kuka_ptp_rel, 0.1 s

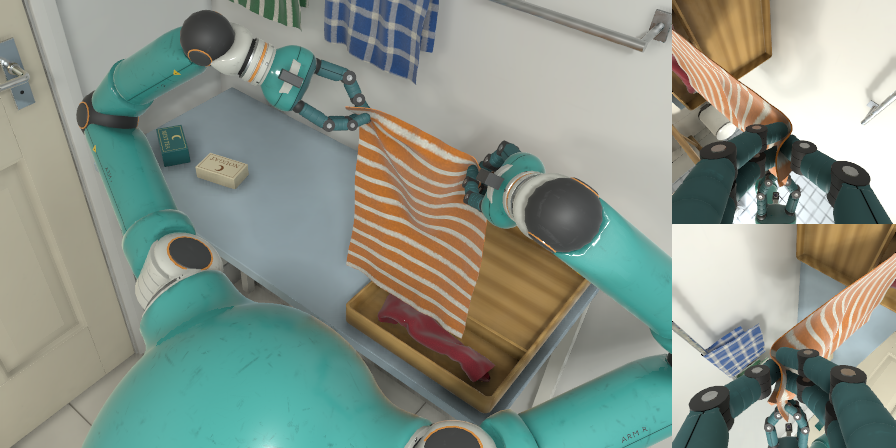R joints 120 59 -9 130 -88 99 79, 396 -57 410, 58 66 -48, -64 0 -77, 0, tips 0 -9 146, 12 1 146, -12 1 147. L joints 102 98 -4 126 -62 71 55, 395 150 418, 56 -68 -47, 64 0 77, 0, tips 0 4 146, 12 -5 148, -12 -5 147. Torso joints 309. Base. Camera -257 -363 966, 56 47 -68, 65 -76 1

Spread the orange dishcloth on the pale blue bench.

; hold
